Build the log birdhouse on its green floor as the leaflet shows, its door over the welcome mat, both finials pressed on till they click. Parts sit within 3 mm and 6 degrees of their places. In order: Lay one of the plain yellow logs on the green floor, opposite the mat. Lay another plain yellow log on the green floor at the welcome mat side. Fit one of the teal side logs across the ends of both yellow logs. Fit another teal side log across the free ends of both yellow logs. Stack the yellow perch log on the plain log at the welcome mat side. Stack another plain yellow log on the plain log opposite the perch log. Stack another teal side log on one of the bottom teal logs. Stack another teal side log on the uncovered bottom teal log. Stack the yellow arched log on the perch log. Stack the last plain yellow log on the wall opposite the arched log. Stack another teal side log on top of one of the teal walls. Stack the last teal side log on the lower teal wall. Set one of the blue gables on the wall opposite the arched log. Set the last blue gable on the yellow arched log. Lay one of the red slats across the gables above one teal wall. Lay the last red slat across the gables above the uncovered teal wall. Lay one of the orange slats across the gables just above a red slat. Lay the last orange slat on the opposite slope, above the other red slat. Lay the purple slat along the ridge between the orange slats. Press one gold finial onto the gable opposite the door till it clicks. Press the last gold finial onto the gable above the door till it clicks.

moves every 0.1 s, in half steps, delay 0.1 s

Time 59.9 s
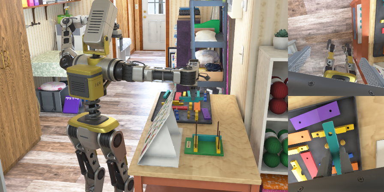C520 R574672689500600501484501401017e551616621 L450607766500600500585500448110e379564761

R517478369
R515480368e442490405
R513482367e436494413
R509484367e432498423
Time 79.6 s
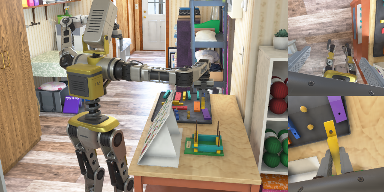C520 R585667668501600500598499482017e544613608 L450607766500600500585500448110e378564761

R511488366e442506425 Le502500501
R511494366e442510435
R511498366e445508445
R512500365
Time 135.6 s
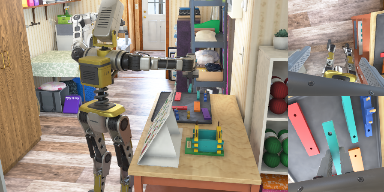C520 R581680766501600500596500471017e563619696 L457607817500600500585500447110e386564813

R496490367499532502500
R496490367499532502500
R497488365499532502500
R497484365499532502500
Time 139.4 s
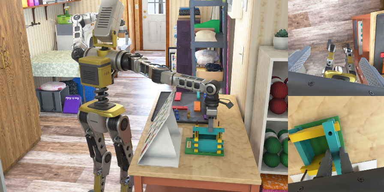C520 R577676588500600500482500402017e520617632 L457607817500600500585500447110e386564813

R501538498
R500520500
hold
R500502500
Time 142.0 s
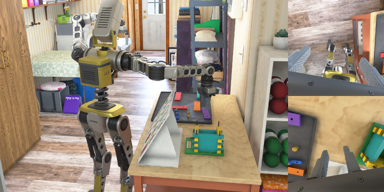C520 R584671660500600500538500407034e520611632 L457607817500600500585500447110e386564813

R514516631500470500500e565504535
R514516631502472501500e571506544
R514516629502472501500e575508554
R514518629500472500500e578510564
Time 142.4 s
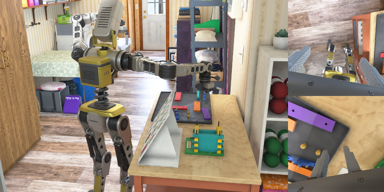C520 R587674688499600500557500418034e536612642 L457607817500600500585500447110e386564813

R516518630501470498500
R514518629503470499500
R514518629502472501500
R514516629500472500500
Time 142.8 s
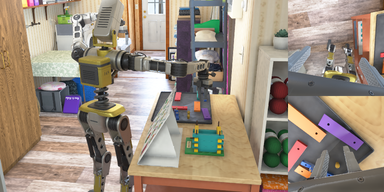C520 R590678715500600500573500432034e551614659 L457607817500600500585500447110e386564813

R514516631501472498500
R514516631501472498500
R514514629500470500500
R514512629500470500500e525508623
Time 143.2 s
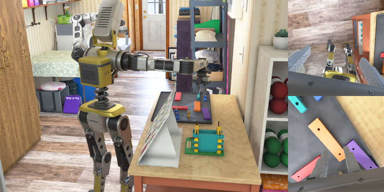C520 R593682743500600500586500449034e561617683 L457607817500600500585500447110e386564813

R514512629501472498500e515504627
R515510632501472498500
R515510627503472499500
R514510609503476499500
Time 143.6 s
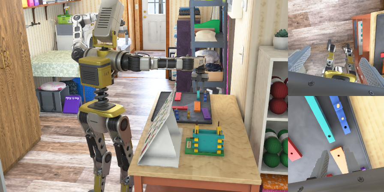C520 R596684771499600499595501468034e562619712 L457607817500600500585500447110e386565813

R510508586501480498500
R508504559501486498500
R506502537501490498500
R506500517
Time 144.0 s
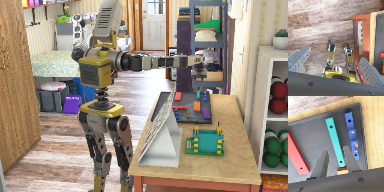C520 R598686788499600500598500481034e556621731 L457607817500600500585500447110e386564813

R502500505
hold
hold
hold
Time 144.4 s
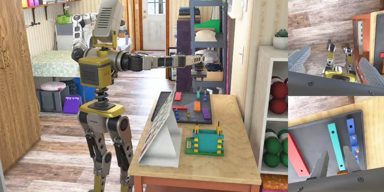C520 R598686789500600500598500483034e555621732 L457607817500600500585500447110e386565813

hold
R499532491
R498562484
R497564486
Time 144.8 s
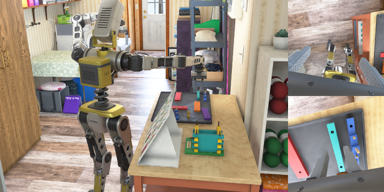C520 R598692787500600500598500482034e555624730 L457607817500600500585500447110e386565813

R500544496
R500526500
R500516500
R500508500
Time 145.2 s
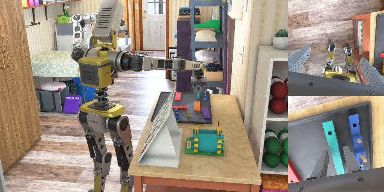C520 R598699787500600500598500482034e555628731 L457607817500600500585500447110e386565813

hold
hold
R500500500500500500466
hold
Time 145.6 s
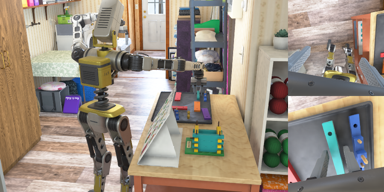C520 R598700787500600500598500482018e554628731 L457607817500600500585500447110e386565813

hold
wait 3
R500474500
R499448497500502500500
R499424482500508500500
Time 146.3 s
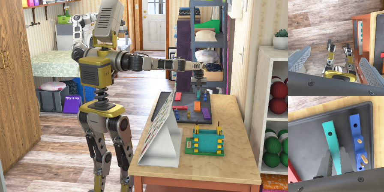C520 R598696787500600500598500482017e556625729 L457607817500600500585500447110e386565813

R496418462500516500500
R493432426499524502500
R490458392499530502500
R489478373499532502500
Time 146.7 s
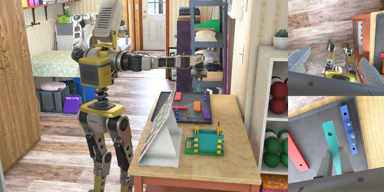C520 R597681776500600500595499469017e562618709 L457607817500600500585500447110e386565813

R487484367499534502500
R485486367499534502500
R487484367499534502500
R487482367499534502500
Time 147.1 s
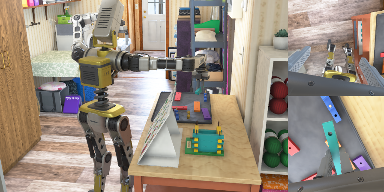C520 R594678748501600500585500447017e560616680 L457607817500600500585500447110e386565813

R487478367499536502500
R487476367499536502500
R488476365499534502500
R487478367500534500500
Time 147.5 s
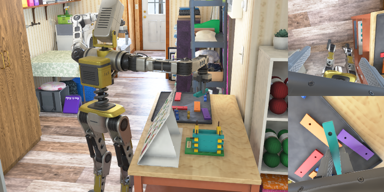C520 R591673720500600500568500427017e550614657 L457607817500600500585500447110e386565813

R487478367500534500500
R488478370499534502500e429498426
R488480370499534502500e429502436
R489486368498534499500e428502445
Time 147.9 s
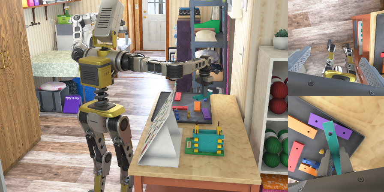C520 R589668692500600501548501412017e534613641 L457607817500600500585500447110e386564813

R488490365498534499500e429500456
R487492367500534500500e435496463
R487494367499534502500e439498469
R487496367500534500500e447500476
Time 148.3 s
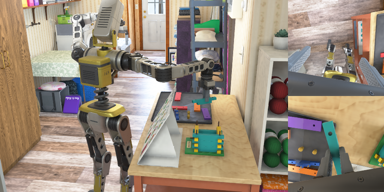C520 R586666663500600501524501403017e519613632 L457607817500600500585500447110e386564813

R487500367498534499500e454500481
R489500368498534499500e462496487
R488500370498532499500e478498491
R489500385500528500500e489500495
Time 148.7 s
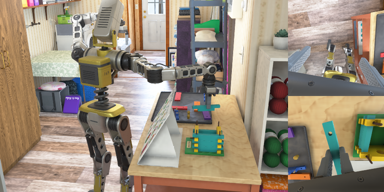C520 R584666635500600501499501400017e511613629 L457607817500600500585500447110e386564813

R492500408500524500500e496502498
R495500438498518499500
R497500460498510499500
R498500480497504501500
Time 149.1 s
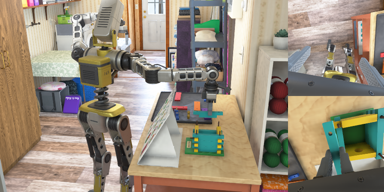C520 R582666617500600501483501401017e511613628 L457607817500600500585500447110e386564813

hold
hold
R501526498500502500500
R502548496
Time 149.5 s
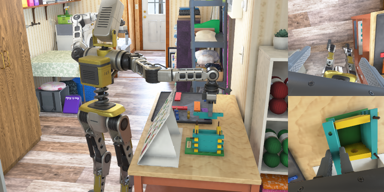C520 R582666615500600500482500402017e511614629 L457607817500600500585500447110e386564813

R503548499
R501536503
R499540502
R500550500
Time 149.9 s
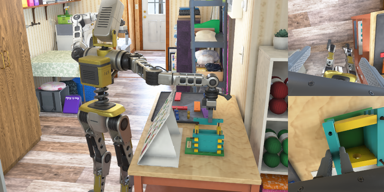C520 R582676615500600500482500402017e511617629 L457607817500600500585500447110e386564813

R500540500
R500520500e497516501
R500506500
hold
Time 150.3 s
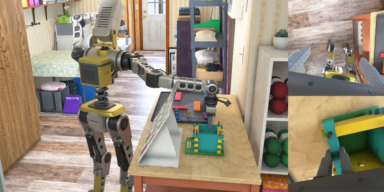C520 R582683615500600500482500402017e512620629 L457607817500600500585500447110e386564813

hold
R500500500500502500510
R500500500500502500509
hold
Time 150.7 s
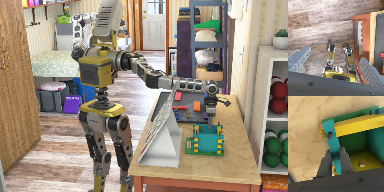C520 R582683615500600500481500402027e512620629 L457607817500600500585500447110e386564813

hold
R500498500
R500480500
R499458502500498500500
R499444523500484500500
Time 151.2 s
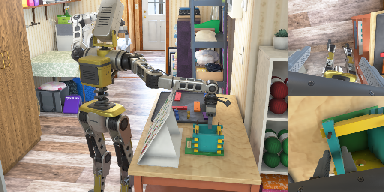C520 R582680615500600500481500402026e511618629 L457607817500600500585500447110e386564813

R499440549502470501500
R502456581500458500500
R502478607500450500508e500494500
R501494619500446500500e506504502
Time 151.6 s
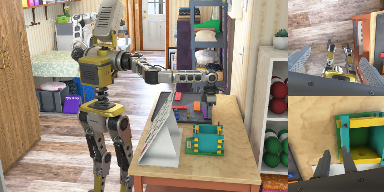C520 R582669628500600499505499400031e510614628 L457607817500600500585500447110e386564813

R500500621502444501500e519504506
R496502621502444501500e523500507
R488506620502444501500e525502508
R476514618500446500500e523508512
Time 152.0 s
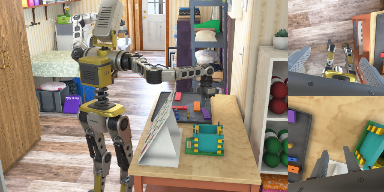C520 R581669654500600500545500410034e514614630 L457607817500600500585500447110e386564813

R466522614500446500500
R459528611502446501500
R454534607502446501500
R448538602502444501500e531506515
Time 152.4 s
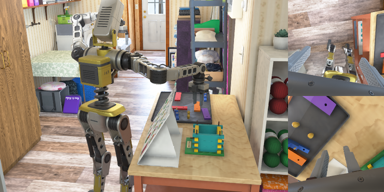C520 R574674678500600500576500435034e520614632 L457607817500600500585500447110e386564814

R441538597500444500500e537504520
R434536594500446500500e540502523
R431534590502448501500e546500530
R437526576502454501500e543502528
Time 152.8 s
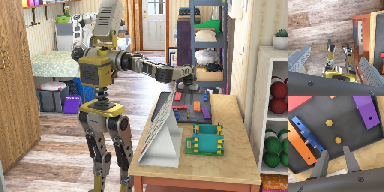C520 R561682698501600499596499471034e529615637 L457607817500600500585500447110e386564813

R445518560502462501500
R459510542502474501500
R472504525499482502500
R488500514
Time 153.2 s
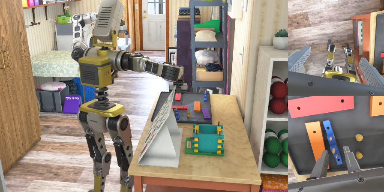C520 R550686710500600500600500496034e535615642 L457607817500600500585500447110e386564813

R496500505
hold
hold
R502524490
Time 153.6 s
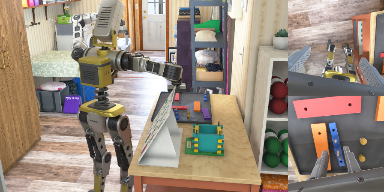C520 R549686711500600500600500498034e536615642 L457607817500600500585500447110e386564813

R502548484
R502552486
R500542496
R500532500
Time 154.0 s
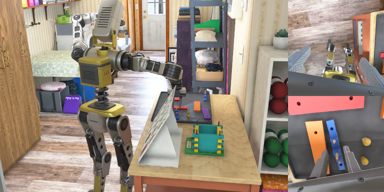C520 R549695708500600499600500498034e537614643 L457607817500600500585500447110e386564813

R500528500
R500520500
R500512500e502504501
Re499504497
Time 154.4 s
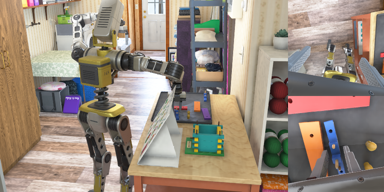C520 R549700709500600500600500498034e539614645 L457607817500600500585500447110e386564813

hold
hold
R500500500500500500466
hold
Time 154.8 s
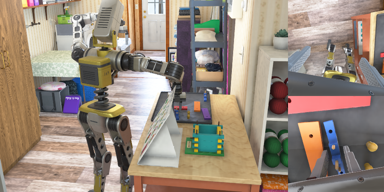C520 R549700709500600500600500498034e539614645 L457607817500600500585500447110e386564813

hold
hold
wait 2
R500476500
R501452498
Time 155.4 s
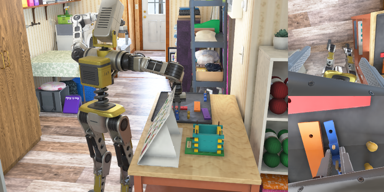C520 R549700709500600499600500498017e538614644 L457607817500600500585500447110e386564813

R509430489e463502470
R520418473500504500500e454504464
R540426449e445502460
R559444425500504500500e443500464
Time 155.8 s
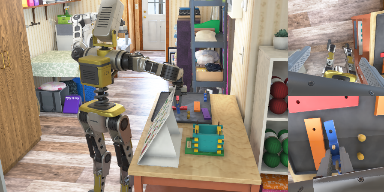C520 R552684705500600500600500497017e528614637 L457607817500600500585500447110e386564813

R573458411500506500500e449500471
R575468405e461498480
R573472405498504499500e473500487
R568470402498506499500e479498489
